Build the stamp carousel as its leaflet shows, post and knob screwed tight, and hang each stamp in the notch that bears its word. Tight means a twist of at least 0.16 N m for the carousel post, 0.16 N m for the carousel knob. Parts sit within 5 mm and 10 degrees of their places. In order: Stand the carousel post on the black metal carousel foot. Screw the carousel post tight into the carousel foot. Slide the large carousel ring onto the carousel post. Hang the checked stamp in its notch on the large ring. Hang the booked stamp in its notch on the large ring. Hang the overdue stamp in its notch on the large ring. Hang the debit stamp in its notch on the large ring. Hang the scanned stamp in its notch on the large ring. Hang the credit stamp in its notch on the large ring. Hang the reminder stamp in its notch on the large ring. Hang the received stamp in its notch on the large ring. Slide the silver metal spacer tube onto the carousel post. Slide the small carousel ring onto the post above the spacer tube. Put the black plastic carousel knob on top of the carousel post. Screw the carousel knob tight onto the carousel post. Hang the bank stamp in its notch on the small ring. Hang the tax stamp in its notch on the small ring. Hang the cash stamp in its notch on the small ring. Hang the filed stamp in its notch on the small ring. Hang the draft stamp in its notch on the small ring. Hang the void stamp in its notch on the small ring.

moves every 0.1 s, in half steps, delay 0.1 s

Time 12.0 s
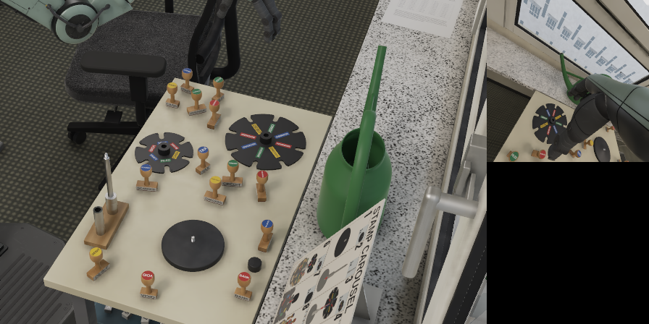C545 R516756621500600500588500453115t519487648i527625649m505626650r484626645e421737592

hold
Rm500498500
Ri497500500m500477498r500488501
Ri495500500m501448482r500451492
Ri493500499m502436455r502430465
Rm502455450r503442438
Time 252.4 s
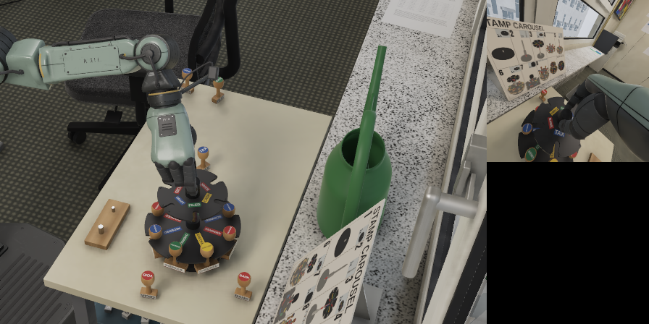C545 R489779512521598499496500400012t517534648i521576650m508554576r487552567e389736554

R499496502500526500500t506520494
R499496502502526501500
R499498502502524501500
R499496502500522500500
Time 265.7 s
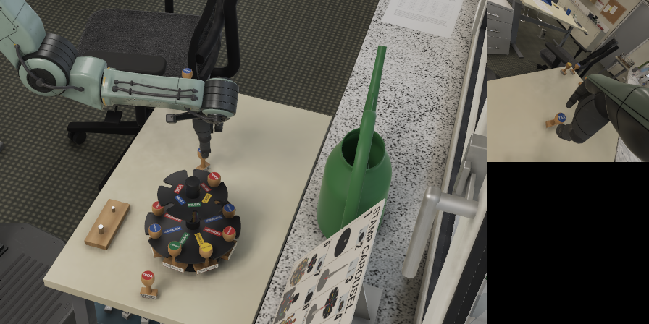C545 R493807571500600500488500599027t519524649i520588650m508552590r487548579e417739551

hold
hold
hold
R500514500t500503500i500495499
R500530500t500507500i500492500
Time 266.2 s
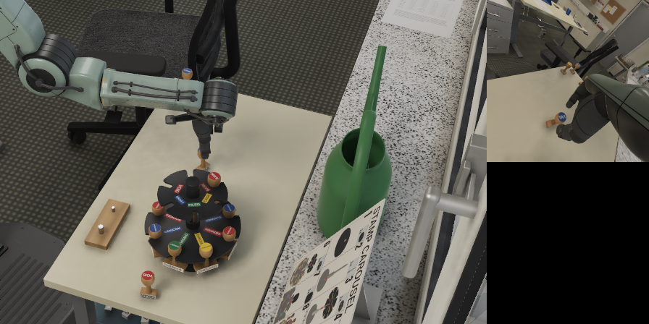C545 R493807571500600500488500599027t519524649i520588650m508552590r487548579e417739551

R500530500t500510500i501489500
R500522500t500511500i501489500
R498512499t500510500i501494500
Rt500505500i500497500
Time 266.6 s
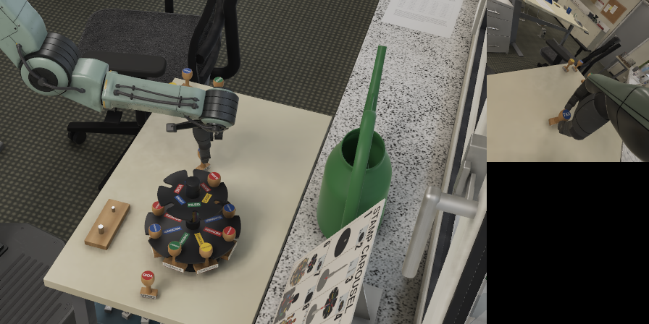C545 R493813571500600500488500599011t519534649i521576650m508552590r487548579e418738551

R500500500500502500500t501501499i501495498m500500499
R500500500t501503498i502490497m500500496r500501497
R500490500t501507498i502489497r500500496
R500478497t501509498i501492498m500500496
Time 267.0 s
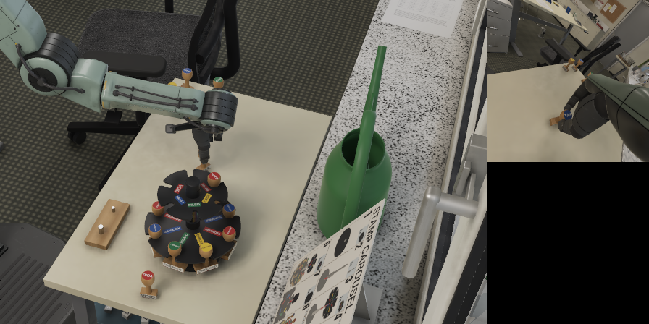C545 R493813571500600500489500599011t520533649i522574650m508553587r487549578e418739551

R499466489500504500500t501510498i501492498m500500496r500500497
R499454479500510500500m500500496r500500497
R497442462500526500500m500500496r500500497
R493434444500540500500m500500496r500501497
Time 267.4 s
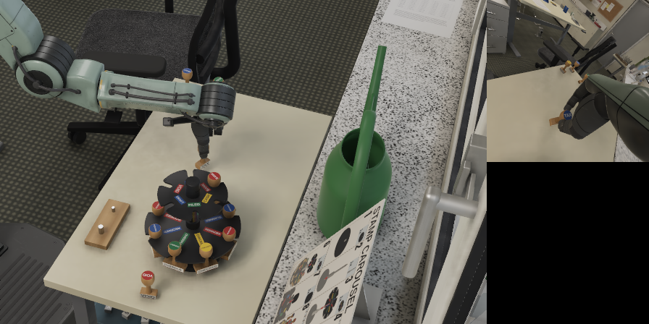C545 R493804568500600500495500600010t520534649i522574650m508553582r487549574e413741549

R489434433500544500500m500500496r500501497
R488440427502546501500
R485448422500546503500m500501497r500501497
R485452419499544502500
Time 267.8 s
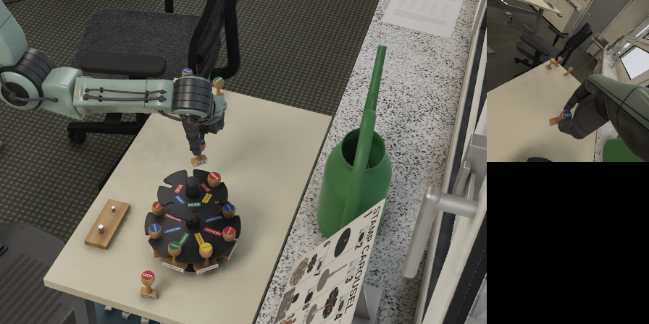C545 R490790552501600501530499596010t520534649i522574650m508553578r487550570e403746545

R486458423499534502500
R487466432499522502500r500501499
R491476450499512502500
R495486471
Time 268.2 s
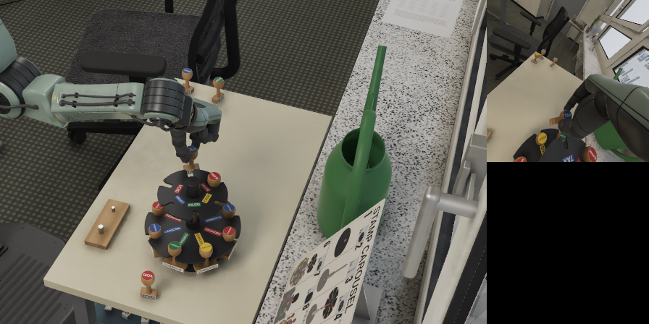C545 R487781537500600500550500586011t520534649i522574650m508554576r487551568e400746541

R497494488
hold
hold
hold
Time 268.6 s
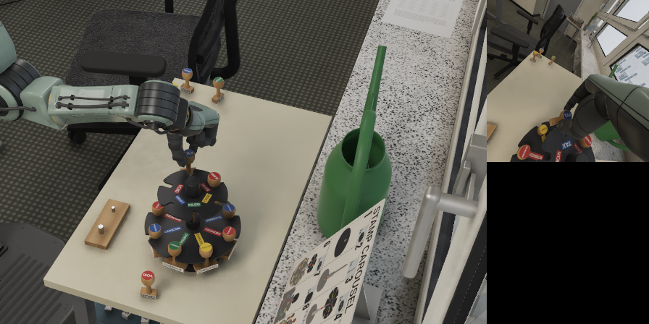C545 R486780534500600500551500586011t520534649i522574650m508554576r487551568e400746540

hold
R503504490
R505506481500502500500
R504504475
R504504472501502498500
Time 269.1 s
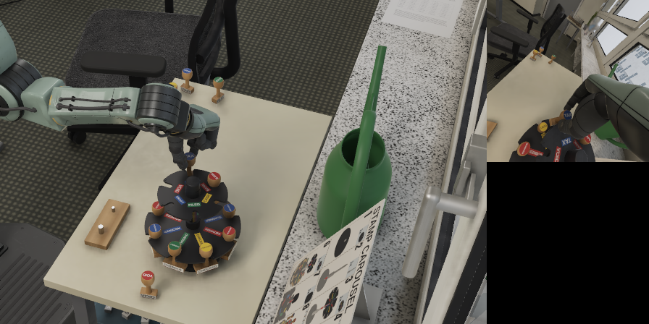C545 R487781531500600500552500586011t520534649i522574650m508554576r487551568e401745538

R504504475
R503504480498502499500
R503506487
R499508494
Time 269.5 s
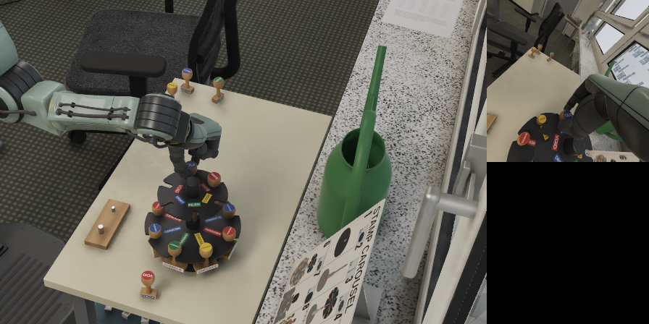C545 R488782526500600500553500585011t520534649i522574650m508554576r487551568e402745537

R498506499
hold
hold
Rt501505499i500496499
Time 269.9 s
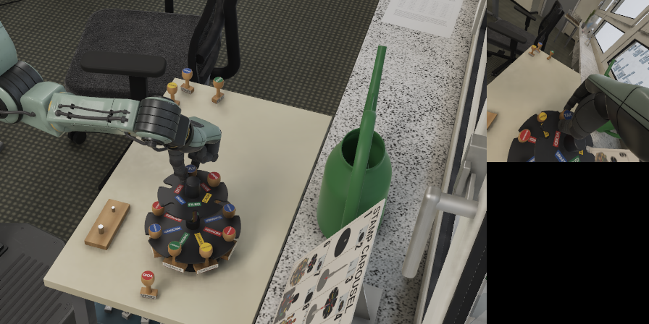C545 R488783526501600500553500585011t520534649i522574650m508554576r487551568e402745537

R502500501500498500500t501500500i500499500
Rt500499500i500501500
R500498500
R498486499t500499500i500501500
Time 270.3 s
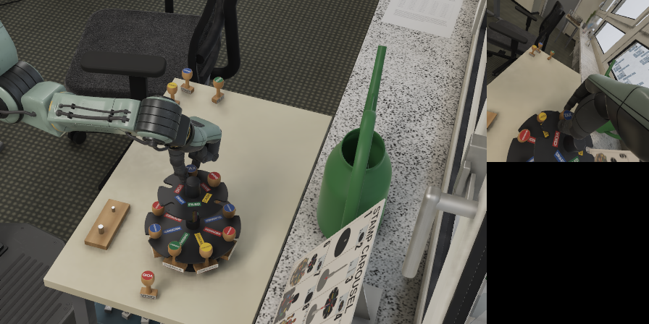C545 R488783526501600500552500585013t520533649i521576650m508554576r487551568e402745537

R500472500t500499500i500501500
R498468506t500495500i500505500m500500501r500500501
R496476515t500492500i499509500m500501504r500498506
R491488541502496501500t499492500i498510500m500499507r500499506
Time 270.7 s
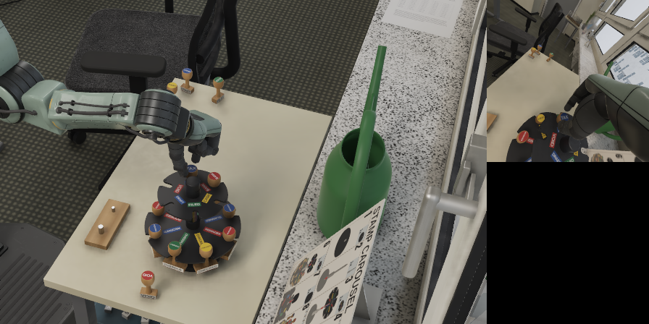C545 R487777527501600500552500585017t520530649i521579650m508554577r487551568e402745537

R485498567502490501500t500496500m500500507r500499507
R481506586500482500500m500500507r500499506
R480512596500474500500i500501500m500500503r500499505
R482520598500472500500m500500503r500499503
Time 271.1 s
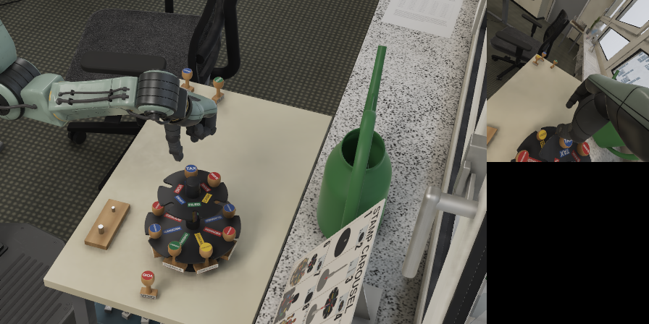C545 R484777543500600500543500590027t520524649i520588650m508554586r487549577e399747544

R486526596502470501500
R489534595502470501500m500500502
R489538595502472501500
R489536595503472500500m500499502
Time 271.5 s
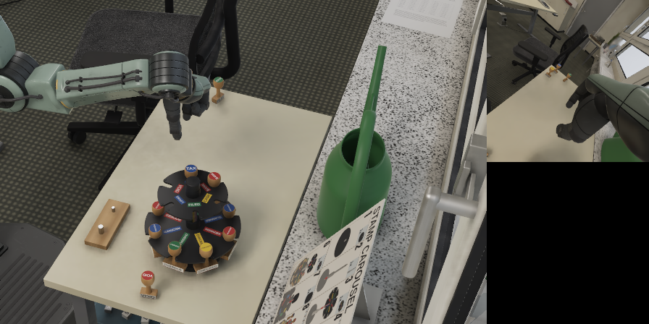C545 R481784564500600499521501598027t520524649i520588650m508553588r487548579e398748551

R489534595503470500500
R486534596501470498500
R487534594501472498500
R486532596502470501500
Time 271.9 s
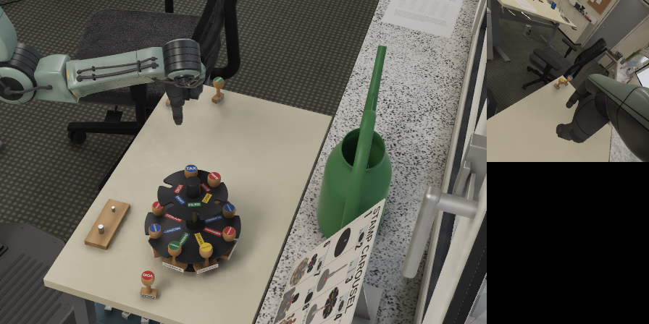C545 R478792586500600499499501600027t520524649i520588650m508552589r487548579e399748558

R485528597503470500500
R485528597503472500500
R483528596503472500500
R486528596501474498500
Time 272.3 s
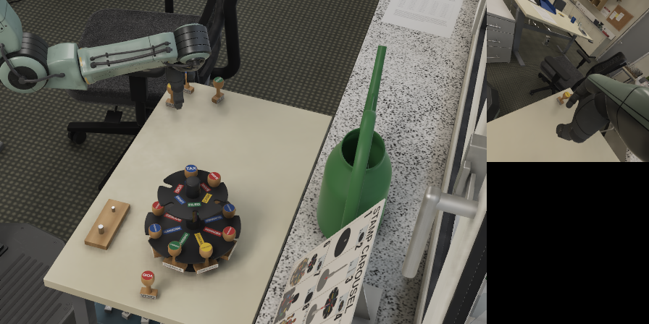C545 R475799608499600500476500597027t520524649i520588650m508552589r487548579e404746565

R486526593501480498500
R488522580503488500500
R489518560
R494516533
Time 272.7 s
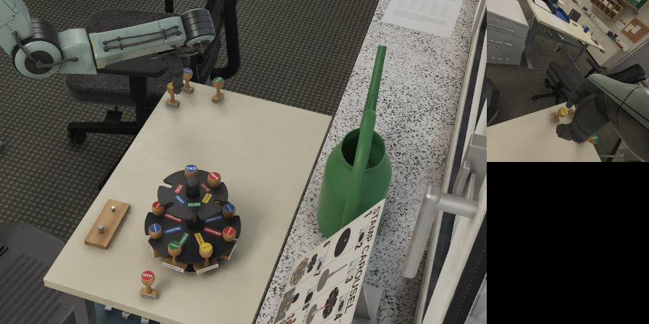C545 R471804627499600499463500593027t520524649i520588650m508552589r487548579e407743573

R499516512
R502510501501500498500
hold
hold
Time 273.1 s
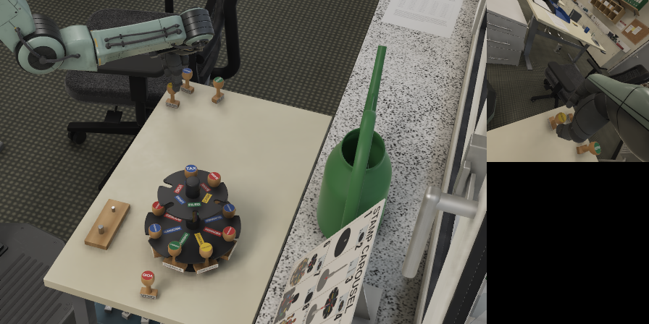C545 R471807630500600500463500593027t520524649i520588650m508552589r487548579e407743573

hold
hold
R498514499t500504500i500495500
R498528499t500507500i501492500
R500530500t500510500i501489500
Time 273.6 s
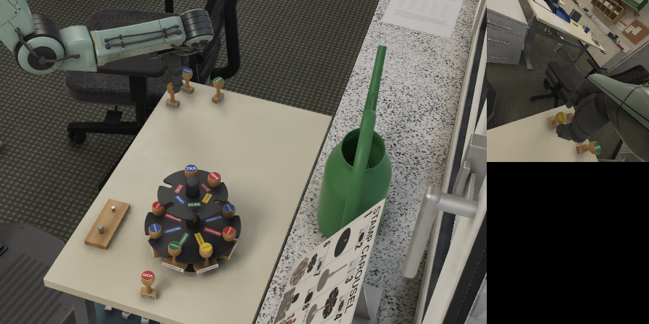C545 R471809630500600500463500593023t520526649i520585650m508552589r487548579e407743573

R500522500t500511500i501489500
R500512500t499511500i500494500
Rt500499500
Rt501501499i501494498m500500499
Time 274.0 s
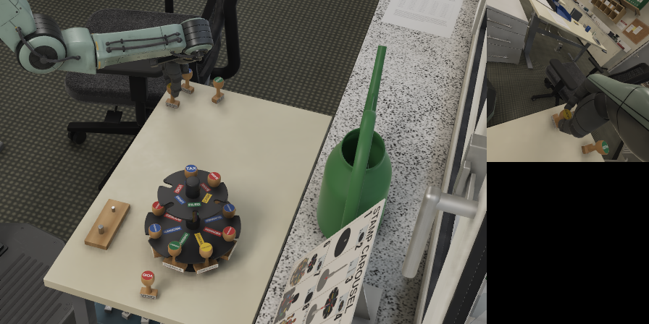C545 R471813630500600500463500593010t519536649i520577651m508552589r487548579e408743573

R500498500t501505498i502490497m500500496r500500497
R501488498t501509497i502490497r500500496
R505476497t501510497m500500496
R517468488500502500500t501511498i501491498m500500496r500500497
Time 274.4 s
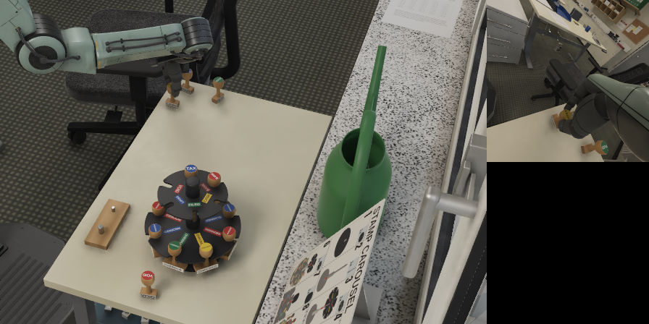C545 R471811629500600500463500593010t520534649i521575650m508552586r487548576e407743573

R536462477500506500500m500500496r500500497
R551452464500512500500m500500496r500500497
R563444453500520500500i501489497m500500496r500501497
R562446444499528502500t500509497m500500496r500501497
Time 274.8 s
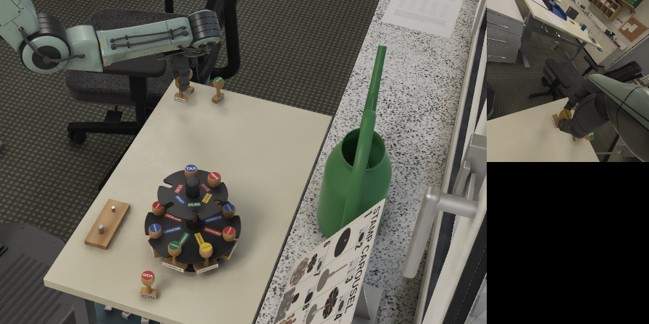C545 R480802623500600500470500595009t520535649i521575651m508553581r487548573e412741571

R557448440499534502500
R552454437500536500500m500501497r500501497
R549460434500536500500
R547464430500536500500
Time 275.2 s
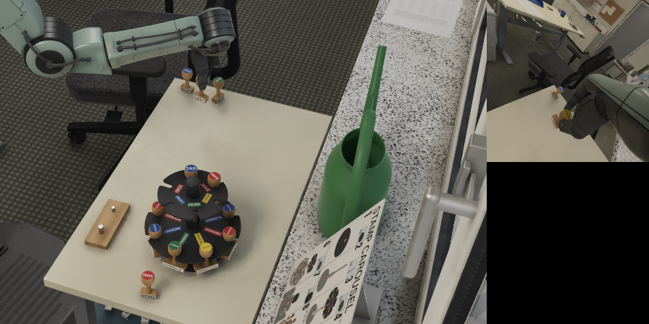C545 R493791609500600501496499600010t519535648i521575650m508553577r487550569e415740564

R545466426498534499500t501510498r500502499
R540470422498534499500
R536474419500536500500
R531480418500536500500
